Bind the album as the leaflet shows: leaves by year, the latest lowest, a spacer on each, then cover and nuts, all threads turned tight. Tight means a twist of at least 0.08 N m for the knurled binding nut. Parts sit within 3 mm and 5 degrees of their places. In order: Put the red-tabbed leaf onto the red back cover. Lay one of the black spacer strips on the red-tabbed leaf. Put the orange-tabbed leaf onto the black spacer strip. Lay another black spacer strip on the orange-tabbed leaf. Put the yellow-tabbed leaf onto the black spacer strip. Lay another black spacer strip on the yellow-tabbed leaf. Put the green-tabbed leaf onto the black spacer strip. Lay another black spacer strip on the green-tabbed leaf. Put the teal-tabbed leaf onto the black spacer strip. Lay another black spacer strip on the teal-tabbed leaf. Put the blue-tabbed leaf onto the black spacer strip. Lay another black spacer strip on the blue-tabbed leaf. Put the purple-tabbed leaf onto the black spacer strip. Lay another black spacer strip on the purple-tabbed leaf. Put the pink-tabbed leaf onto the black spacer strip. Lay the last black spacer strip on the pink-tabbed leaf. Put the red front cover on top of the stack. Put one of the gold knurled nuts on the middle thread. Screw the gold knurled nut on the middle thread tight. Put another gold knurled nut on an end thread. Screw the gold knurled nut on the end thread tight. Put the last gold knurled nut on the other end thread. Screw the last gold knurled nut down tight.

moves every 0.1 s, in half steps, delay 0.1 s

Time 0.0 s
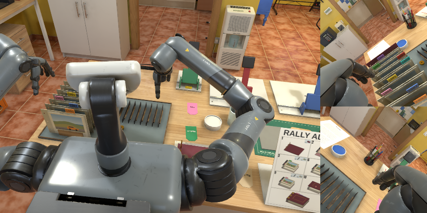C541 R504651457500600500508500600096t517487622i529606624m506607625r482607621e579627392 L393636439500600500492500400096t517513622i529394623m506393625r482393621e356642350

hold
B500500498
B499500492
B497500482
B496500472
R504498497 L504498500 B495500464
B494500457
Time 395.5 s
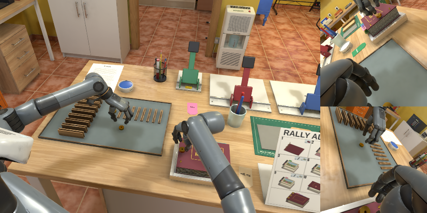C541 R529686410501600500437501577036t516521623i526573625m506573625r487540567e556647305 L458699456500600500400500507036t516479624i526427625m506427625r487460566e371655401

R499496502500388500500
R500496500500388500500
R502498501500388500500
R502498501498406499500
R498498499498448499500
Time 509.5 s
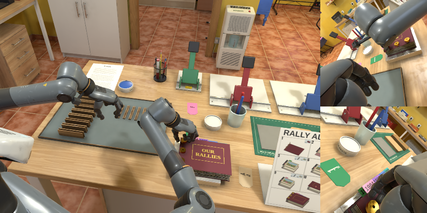C541 R531693424500600500598500522030t517524623i526571624m506570625r487540565e530665333 L455661422500600500407500464037t516480623i526426625m506427624r487460566e348634391

R502502496500398500500
R501502494502390501500
R500500496501390503500e556490430
R501498498501388503500
R501498498501390503500
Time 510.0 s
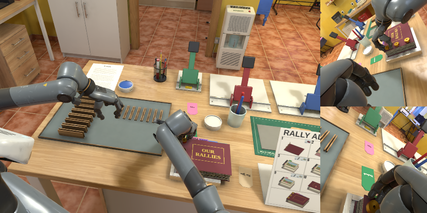C541 R531694423501600498540501592029t517524623i526570624m506570625r487540567e545664317 L455661422500600500407500464037t516480623i526426625m506427624r487460566e348634391

R502498496504392502500
R504498497503394504500e513464502
R504498500501398503500
R504498502501398503500t500503501i500497501m500495500
R502498501501392503500t500504501
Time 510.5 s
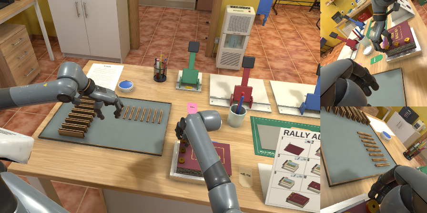C541 R532694423501600499445501584029t517524623i526570624m506570625r487540567e550656314 L455661422500600500407500464037t516480623i526426625m506427624r487460566e348634391

R500498500501406503500t500504500i500495500m500494500
R497498501501448503500t500506500i499493500m500495500
R498498499t500506500i499494500m500495500
Rt500501500i499494500m500494500
Rt500505499i500497499m500498499
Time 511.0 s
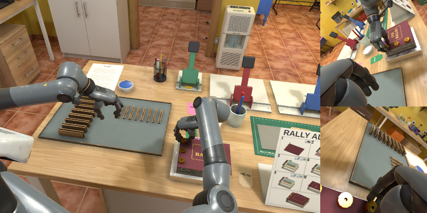C541 R532694423500600500410500544018t517528625i525563625m506562625r487540567e542651328 L455661422500600500407500464037t516480623i526426625m506427624r487460566e348634391

R500500500498518499500t501511497i500495498m500495497r500500498
R500500500498560499500t502518495i499493497m500493496r500500497
R501500498500594500500t502519494i499492497r500500497
R499500497500602500500r500500497
R496498498500602500500t502516495m500492497r500500497
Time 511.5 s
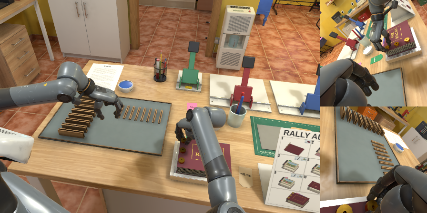C541 R532694423501600499442501582015t517530624i525563625m506562625r487540564e548655318 L455661422500600500407500464037t516480623i526426625m506427624r487460566e348634391

R495498502501600498500i499491497m500491496r500500497
R496498503501602498500
R497498501500604500500r500500497
R496498503500608500500
R496498503499610497500
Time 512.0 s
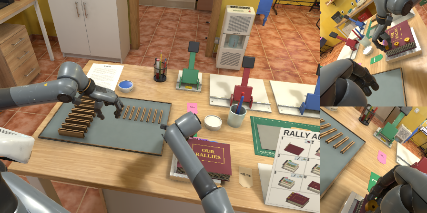C541 R532694423499600499534501594015t517530624i525563625m506562625r487540559e550660312 L455661422500600500407500464037t516480623i526426625m506427624r487460566e348634391

R496496503499610497500t502513496i499493498m500493497r500501499
R498496504499612497500t501505499i500497499m500497499
R498496504497606496500t500499500i500501500m500501500r500500501
R496494503496570498500i500502500
Rt500499500i500502500m500502500
